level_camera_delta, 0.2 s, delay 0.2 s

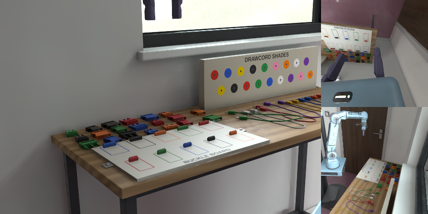R -15 1 697, 0 100 0, -60 0 -80, 72. Base. Camera 1160, -1 24 97, 100 3 0

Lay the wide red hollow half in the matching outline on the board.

R499503507501507501482 B500500500
